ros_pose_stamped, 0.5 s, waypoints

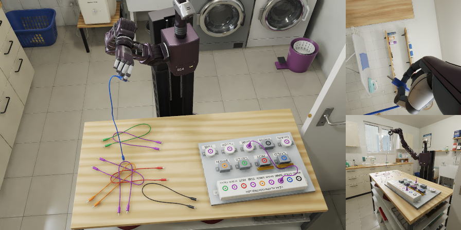R 518 -398 637, 48 -59 -65, 87 20 45, 1, tips 15 29 90, 16 48 92, 5 38 53, -8 36 47, -18 35 42. Base. Camera 1308 -461 1427, -58 18 -79, 33 94 -3
pose: {position: {x: 0.5181, y: -0.3979, z: 0.6372}, orientation: {x: 0.629, y: 0.657, z: -0.052, w: 0.413}}
gripper: {position: 0.0011}
thumb: {thumb_x: 0.0150, thumb_y: 0.0291, thumb_z: 0.0900}
index: {index_x: 0.0165, index_y: 0.0477, index_z: 0.0916}
middle: {middle_x: 0.0054, middle_y: 0.0377, middle_z: 0.0527}
ring: {ring_x: -0.0084, ring_y: 0.0359, ring_z: 0.0465}
little: {little_x: -0.0183, little_y: 0.0349, little_z: 0.0423}
base: {forward: 0.0000, left: 0.0000, turn_left: 0.000}

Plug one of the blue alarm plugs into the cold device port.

pose: {position: {x: 0.4683, y: -0.3698, z: 0.5934}, orientation: {x: 0.602, y: 0.646, z: -0.068, w: 0.464}}
gripper: {position: 0.0000}
thumb: {thumb_x: 0.0170, thumb_y: 0.0453, thumb_z: 0.0808}
index: {index_x: 0.0192, index_y: 0.0326, index_z: 0.0805}
middle: {middle_x: 0.0054, middle_y: 0.0373, middle_z: 0.0531}
ring: {ring_x: -0.0085, ring_y: 0.0360, ring_z: 0.0462}
little: {little_x: -0.0177, little_y: 0.0342, little_z: 0.0430}
base: {forward: 0.0000, left: 0.0002, turn_left: 0.000}
